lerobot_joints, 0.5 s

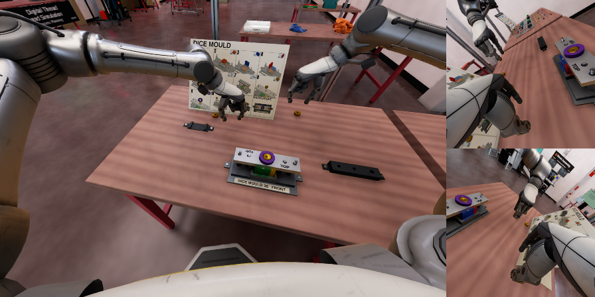R joints 71 84 -57 103 123 -68 -41, 603 -348 154, 0 -1 -100, 29 96 0, 26, tips 14 22 134, 17 80 135, 6 47 80, -11 44 71. L joints 99 39 -87 102 108 -40 -8, 594 -94 97, -1 0 -100, -7 100 0, 26, tips 14 -22 134, 16 -80 135, 7 -47 80, -11 -43 72. Torso joints 633. Base. Camera 133 -10 468, 64 -7 -77, -10 -99 0
{"right_j1.pos": 71.4, "right_j2.pos": 84.2, "right_j3.pos": -56.9, "right_j4.pos": 102.5, "right_j5.pos": 123.4, "right_j6.pos": -68.0, "right_j7.pos": -40.6, "right_grip.pos": 25, "right_thumb_x.pos": 13.8, "right_thumb_y.pos": 21.8, "right_thumb_z.pos": 134.5, "right_index_x.pos": 16.5, "right_index_y.pos": 80.2, "right_index_z.pos": 135.5, "right_middle_x.pos": 6.4, "right_middle_y.pos": 46.7, "right_middle_z.pos": 80.4, "right_ring_x.pos": -11.1, "right_ring_y.pos": 43.8, "right_ring_z.pos": 70.7, "left_j1.pos": 99.0, "left_j2.pos": 38.7, "left_j3.pos": -87.0, "left_j4.pos": 101.8, "left_j5.pos": 108.2, "left_j6.pos": -40.4, "left_j7.pos": -8.5, "left_grip.pos": 25, "left_thumb_x.pos": 13.8, "left_thumb_y.pos": -21.7, "left_thumb_z.pos": 134.1, "left_index_x.pos": 16.5, "left_index_y.pos": -79.7, "left_index_z.pos": 135.1, "left_middle_x.pos": 6.9, "left_middle_y.pos": -47.2, "left_middle_z.pos": 80.3, "left_ring_x.pos": -10.7, "left_ring_y.pos": -43.2, "left_ring_z.pos": 71.8, "t1.pos": 633.4, "forward.pos": 0.0, "left.pos": 0.0, "turn_left.pos": 0.0}

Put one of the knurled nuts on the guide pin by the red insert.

{"right_j1.pos": 71.4, "right_j2.pos": 84.2, "right_j3.pos": -56.8, "right_j4.pos": 102.5, "right_j5.pos": 123.5, "right_j6.pos": -68.1, "right_j7.pos": -40.6, "right_grip.pos": 24, "right_thumb_x.pos": 14.0, "right_thumb_y.pos": 22.3, "right_thumb_z.pos": 134.5, "right_index_x.pos": 16.5, "right_index_y.pos": 79.6, "right_index_z.pos": 135.5, "right_middle_x.pos": 6.3, "right_middle_y.pos": 46.8, "right_middle_z.pos": 80.2, "right_ring_x.pos": -11.1, "right_ring_y.pos": 43.9, "right_ring_z.pos": 70.0, "left_j1.pos": 91.8, "left_j2.pos": 34.1, "left_j3.pos": -80.2, "left_j4.pos": 77.6, "left_j5.pos": 116.1, "left_j6.pos": -52.5, "left_j7.pos": -31.4, "left_grip.pos": 25, "left_thumb_x.pos": 13.5, "left_thumb_y.pos": -21.7, "left_thumb_z.pos": 134.1, "left_index_x.pos": 16.4, "left_index_y.pos": -80.2, "left_index_z.pos": 134.9, "left_middle_x.pos": 6.8, "left_middle_y.pos": -47.3, "left_middle_z.pos": 80.7, "left_ring_x.pos": -10.7, "left_ring_y.pos": -43.2, "left_ring_z.pos": 72.1, "t1.pos": 632.8, "forward.pos": 0.0, "left.pos": 0.1, "turn_left.pos": 0.0}
